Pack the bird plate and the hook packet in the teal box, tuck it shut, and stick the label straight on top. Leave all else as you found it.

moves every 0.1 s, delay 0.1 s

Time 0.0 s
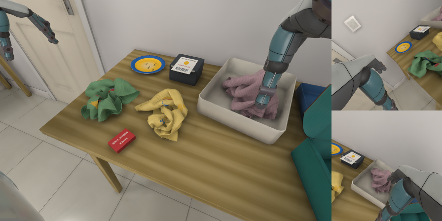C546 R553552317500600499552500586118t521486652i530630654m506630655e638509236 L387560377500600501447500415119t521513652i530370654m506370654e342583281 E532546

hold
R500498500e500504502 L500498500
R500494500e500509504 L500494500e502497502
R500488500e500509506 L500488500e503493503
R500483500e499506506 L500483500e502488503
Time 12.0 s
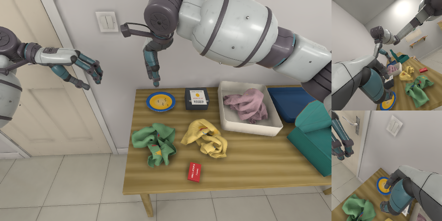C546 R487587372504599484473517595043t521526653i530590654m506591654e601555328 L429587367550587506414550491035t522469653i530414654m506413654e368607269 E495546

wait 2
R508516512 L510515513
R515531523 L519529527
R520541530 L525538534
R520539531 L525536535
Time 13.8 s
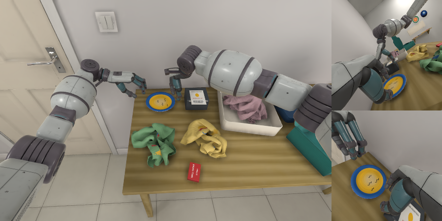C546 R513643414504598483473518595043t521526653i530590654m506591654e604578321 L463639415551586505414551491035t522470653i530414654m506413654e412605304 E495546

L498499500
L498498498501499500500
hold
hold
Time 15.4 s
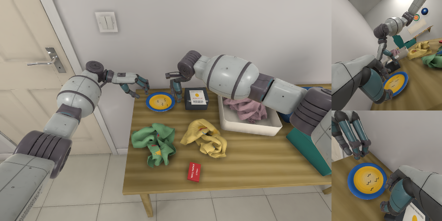C546 R511648414504599484472517595043t521526653i530590654m506591654e602581321 L465640416550586507414551490035t522470653i530414654m506413654e414605304 E495546

R499511500 L513508501
R500508499e499501500 L512507500
R500507499e499500501 L507504500
R500506500
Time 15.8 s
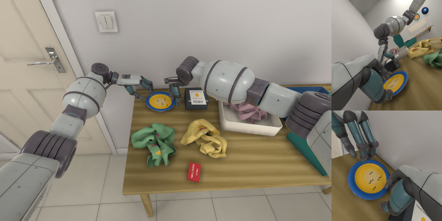C546 R511652414504599484473517595043t521526653i530590654m506591654e602581321 L470643417550586507414551490035t522470653i530414654m506413654e417606305 E495546

R499505500
hold
hold
hold
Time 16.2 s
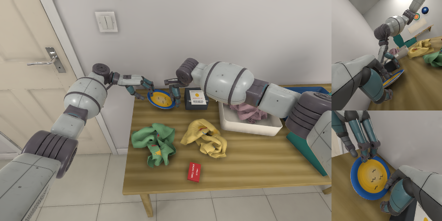C546 R511653414504599484473516595043t521526653i530590654m506591654e601582321 L470643417550586507414551490035t522470653i530414654m506413654e417606305 E495546

hold
L503502501i500501500m500501500
L506504501t500496500i500505500m500505500
L507505501
Ri500501501 L506504501i500505500m500505500
L504503501t500497500i500505500m500505500
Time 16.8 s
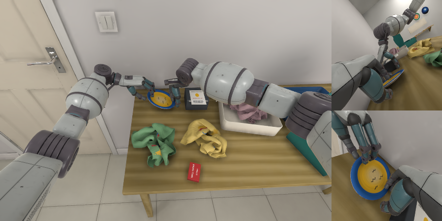C546 R511653414504599484473516595043t521526653i530590654m506591654e601582321 L472645417550586507414551490028t522466653i530418654m506418654e418606305 E495546

Li500505500m500505500
Lt500497500i500505500m500505500
Ri501502500 L500500500t499497500i500505500m500505500
Lt499497500i500505500m500505500
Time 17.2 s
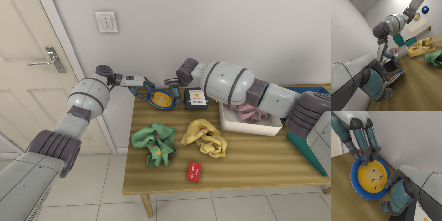C546 R511653414504599484473516595043t521526653i530589655m506591654e602582321 L473645417550586507414551490019t522464653i530424655m506424654e419606305 E495546

Lt500497500i500505500m500505500
Lt500497500i500505500m500505500
Lt500496500i500505500m500505500
Li500505500m500505500
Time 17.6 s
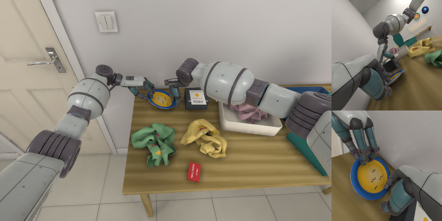C546 R511653414504599484473516595044t521526653i530590655m506591654e602582321 L473645417550586507414551490010t521460653i530430655m506430654e419606305 E495546

Ri499501500 Lt500496501i500501500m500505500
Lt500496501
Lt500499500i500503499m500500499
Lt500496498i500506499m500501499
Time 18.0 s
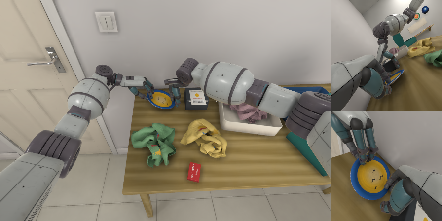C546 R511653414504599484472516595044t521526653i530590655m506591654e602582321 L473645417550586507414551490004t521457654i530431655m506433655e419606305 E495546

Lt501493497i500508498m500503498
R501502500 Lt501491497
Lt501490497i500507497m500504498
Lm500504499
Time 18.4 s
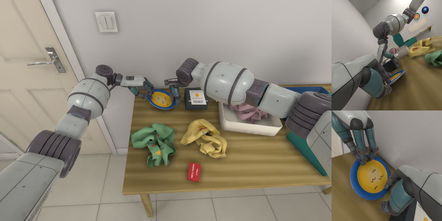C546 R511653414504599484472516595044t521526653i530590655m506591654e602582321 L473645417550586507414551490002t522457653i530434655m506434654e419606305 E495546

R501499500t500498500i500503500m500501500
R501480500t500495500i500507500m500505500 L499500500
R500457500t500491500i500512499m500508500 L499498500
R499443500t500490500i500509500m500509500e507474506 L500491500
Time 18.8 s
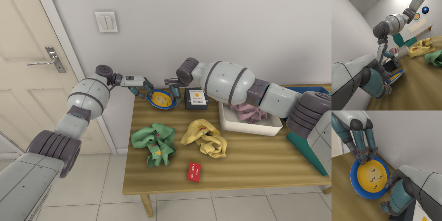C546 R511648413504599484472516595050t521523653i530595655m506593654e603579321 L473645417550586507414551490002t522456653i530434655m506434654e418606305 E495546

R500444497500499500500t500493500i500505500e508473505 L500485499
R502454487500496500500 L499475499
R503466475500493501500i500499500 L498466500e488493500
R505483460500489501500 L497457500e485491501
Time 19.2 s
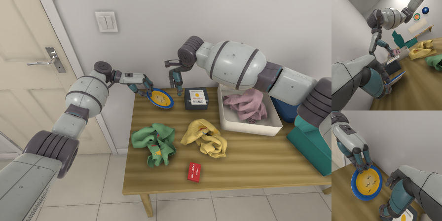C546 R512627410505599485469515594065t521515653i530602654m506601654e610570321 L473637417550586507414551490000t522454652i530435654m506435654e416605305 E495546

R506492450501485502500 L494451499e485489502
R507499443501483502500 L487451498e485488502
R508499442501482502500 L481453496e484487501
R507501442501482503500 L480461488e480495495
